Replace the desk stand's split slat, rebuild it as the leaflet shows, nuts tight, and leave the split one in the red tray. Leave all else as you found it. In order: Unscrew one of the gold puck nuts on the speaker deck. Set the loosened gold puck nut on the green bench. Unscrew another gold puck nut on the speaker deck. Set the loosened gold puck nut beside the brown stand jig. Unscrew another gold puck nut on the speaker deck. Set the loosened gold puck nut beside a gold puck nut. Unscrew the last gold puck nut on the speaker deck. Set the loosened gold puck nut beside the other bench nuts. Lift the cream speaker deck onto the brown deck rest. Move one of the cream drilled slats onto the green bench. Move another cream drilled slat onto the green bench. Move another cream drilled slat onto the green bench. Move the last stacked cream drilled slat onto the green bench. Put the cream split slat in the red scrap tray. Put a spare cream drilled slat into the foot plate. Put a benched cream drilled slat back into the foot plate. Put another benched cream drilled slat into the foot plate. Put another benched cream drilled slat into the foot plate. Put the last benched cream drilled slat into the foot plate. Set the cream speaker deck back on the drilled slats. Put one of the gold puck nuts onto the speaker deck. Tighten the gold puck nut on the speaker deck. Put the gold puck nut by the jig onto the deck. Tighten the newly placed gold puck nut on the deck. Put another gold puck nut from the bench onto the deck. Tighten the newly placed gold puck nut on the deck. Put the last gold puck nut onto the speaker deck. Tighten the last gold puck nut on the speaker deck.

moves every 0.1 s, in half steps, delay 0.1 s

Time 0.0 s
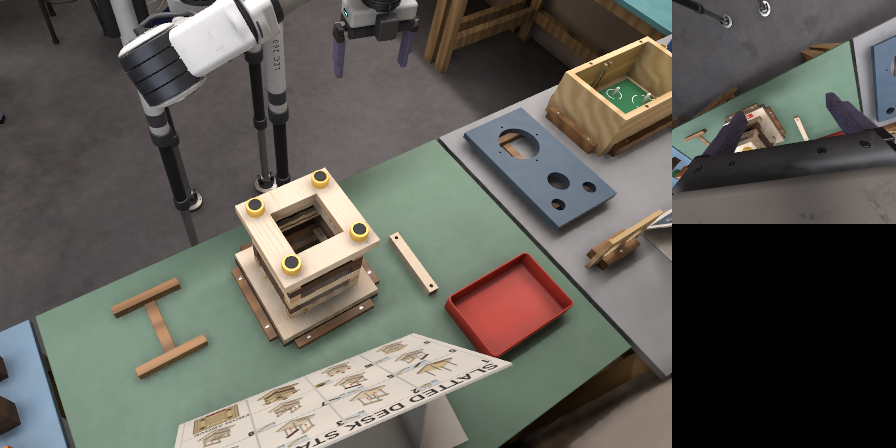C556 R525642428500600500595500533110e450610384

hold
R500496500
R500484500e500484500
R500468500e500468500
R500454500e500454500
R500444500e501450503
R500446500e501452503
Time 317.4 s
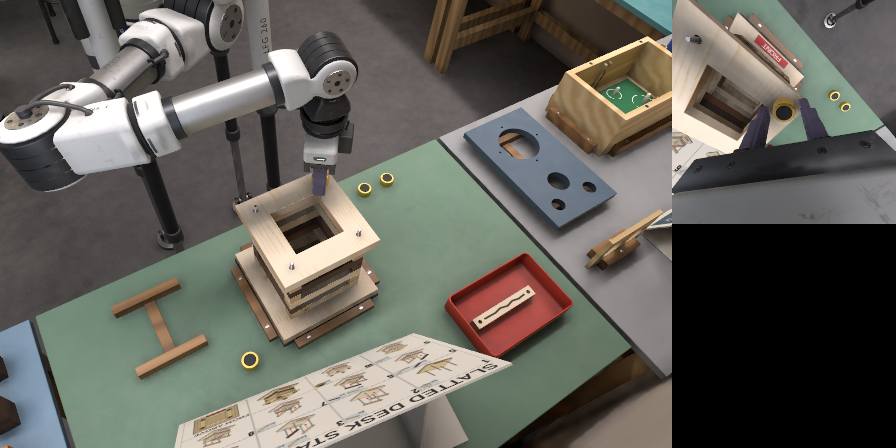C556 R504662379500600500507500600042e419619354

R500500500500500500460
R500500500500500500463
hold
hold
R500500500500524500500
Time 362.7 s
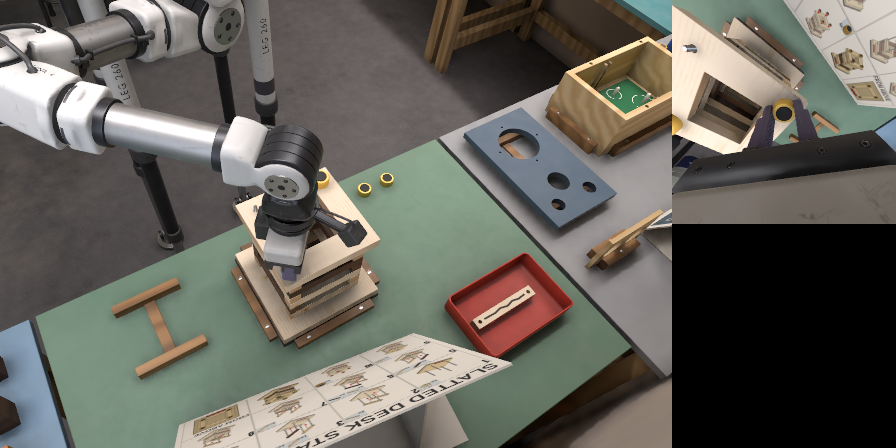C556 R494663338500600500476500403027e407600364

R499502502500618500500
R499502502500618500500e499498502
R499502502500618500500
R501502503500594500500e502496501
R501502503502554501500
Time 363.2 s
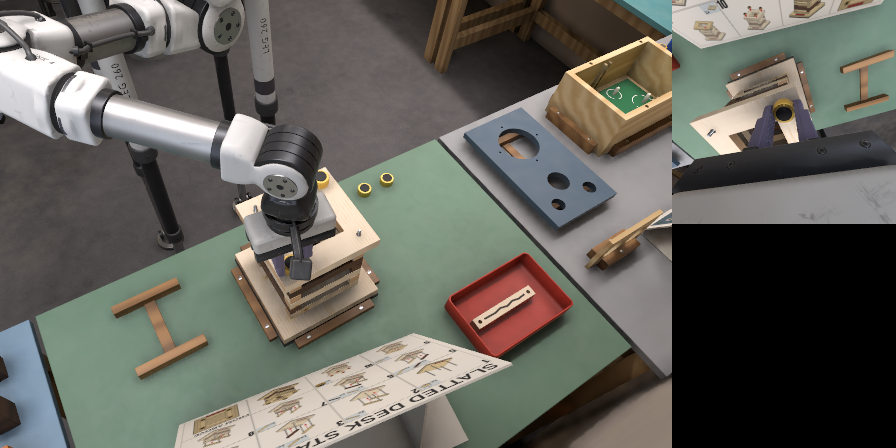C556 R494663338500600500406500467027e408597365

hold
hold
hold
R500502500500502500514
hold
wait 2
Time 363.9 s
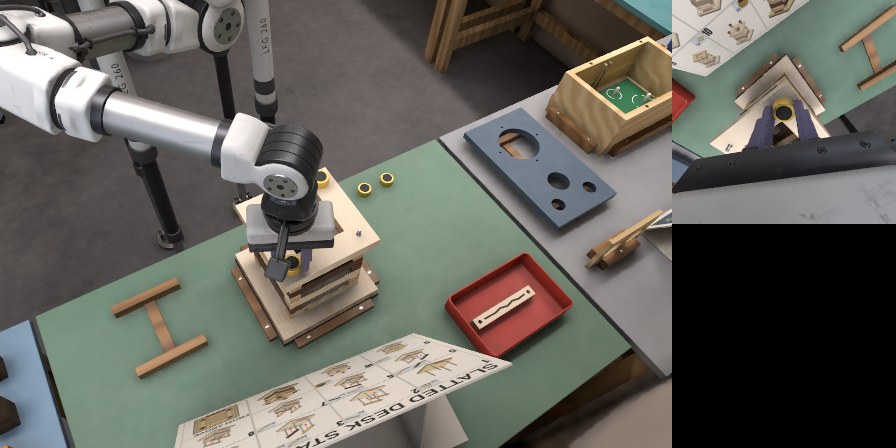C556 R494663338500600500401500489028e408596365

hold
hold
R500490500
R500474500e497502501
R504462505500496500500e498512496
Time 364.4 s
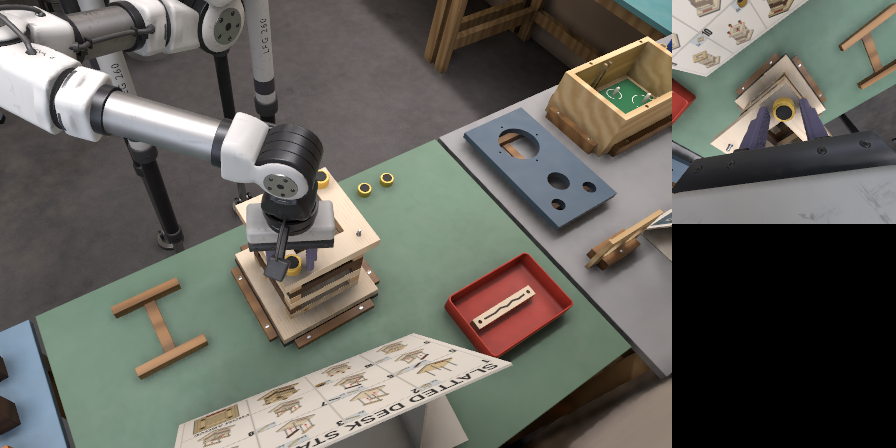C556 R494662338500600500401500490042e408595365

R508458517500490500500e500516493
R520462540500476500500
R533472569500460500500
R544486593500446500500
R548496602500438500500
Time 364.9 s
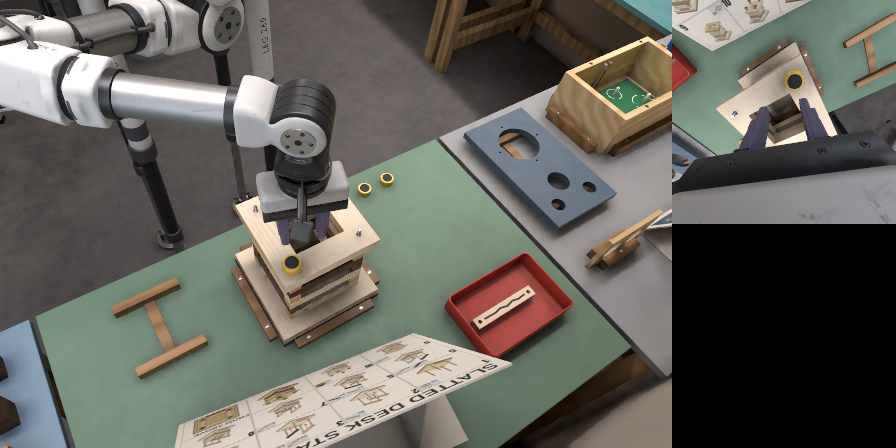C556 R499653348500600500404500470042e409597364

R549502605500434500500
R549504605500438500500
R549506605502442501500
R551508604502446501500
R550512603501446498500
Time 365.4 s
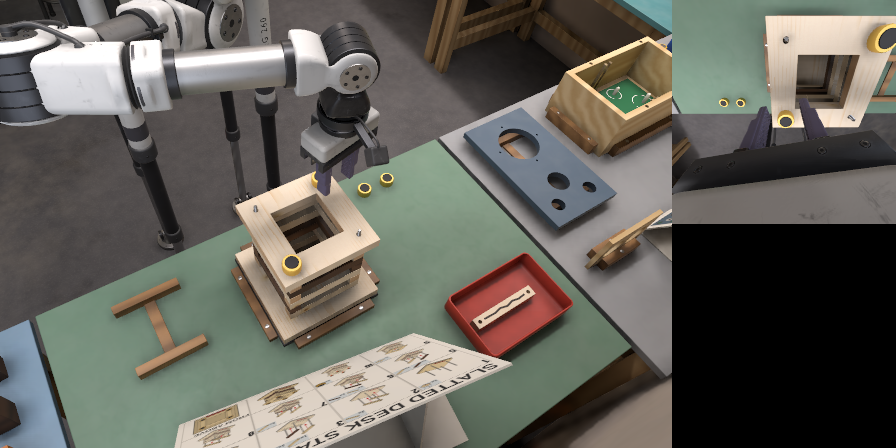C556 R511653374499600500433499426042e420596358

R550518603501444498500e588512471
R547530599501440498500
R545544595502436501500
R540560585502432501500
R535576573501430498500
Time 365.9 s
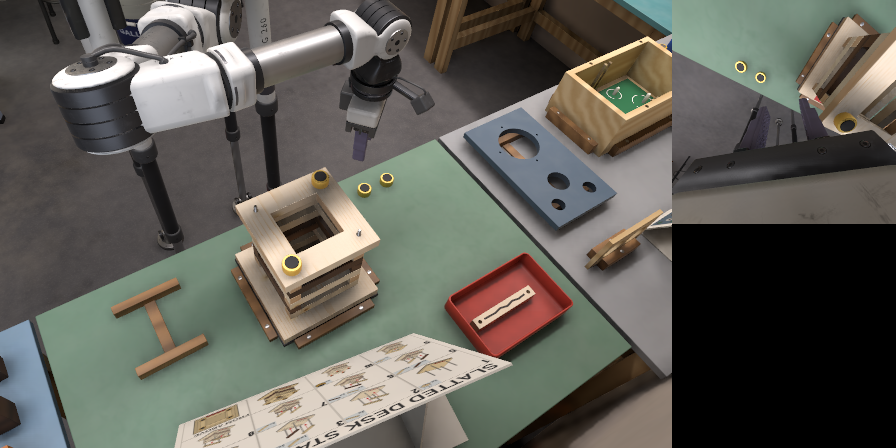C556 R523661399499600500478500402042e444598352

R528592557501430498500
R521602543501434498500
R515604530501438498500
R507602516501446498500
R503586507501456498500
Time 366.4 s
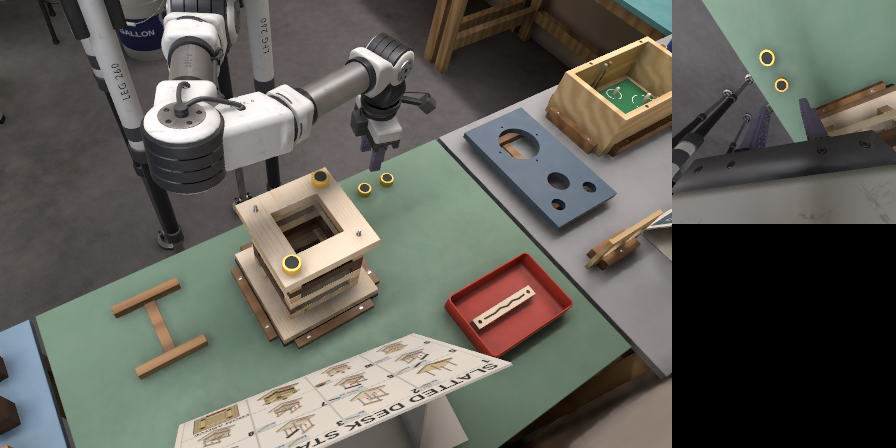C556 R529685411500600500535500406042e463611349

R502564501500470500500
R500538500500482500500
R500516500
R500504500
hold
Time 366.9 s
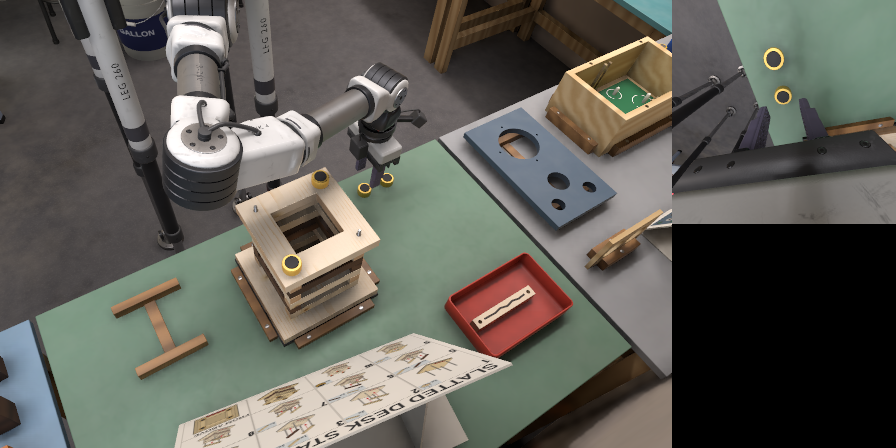C556 R529697411500600500553500415042e467618348

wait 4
R499516502
R499532502
R501546503
R502550501
R499548502
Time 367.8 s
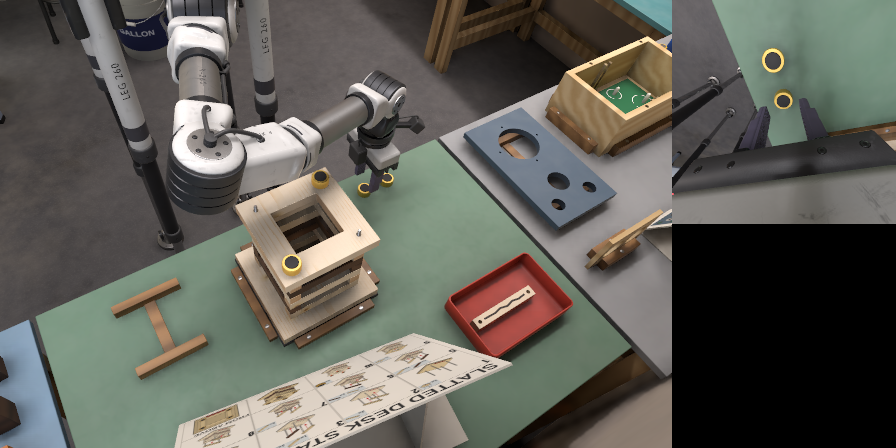C556 R529703411500600500553500415042e468623348

R499538502
R500522500e498520499
hold
hold
R500500500498500499460
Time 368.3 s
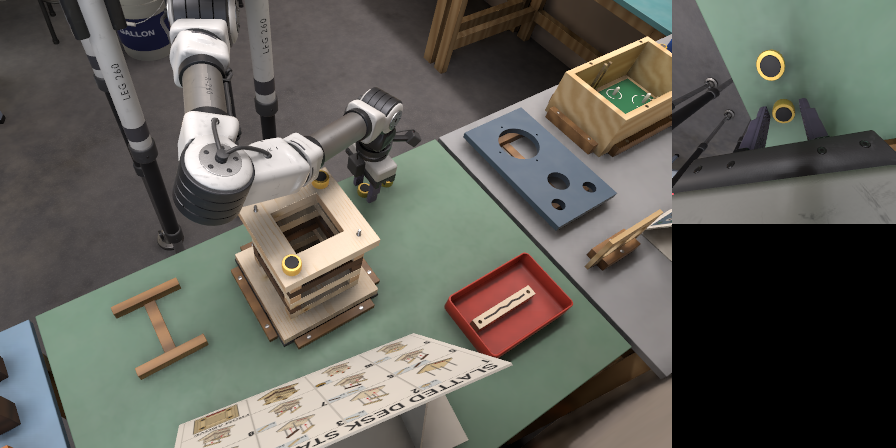C556 R529710411500600500553500415042e469627348

R500500500498500499460
R500500500500500500460
R500500500500500500465
R500500500
hold
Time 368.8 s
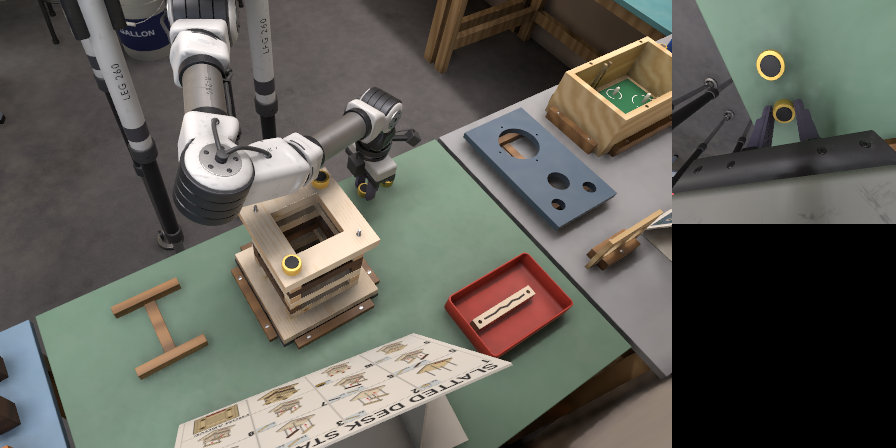C556 R529710411500600500553500415029e469626349

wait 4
R500482500500498500500
R500462500500492500500
R500430500500476500500
R498408499500460500500
R497388498500448500500
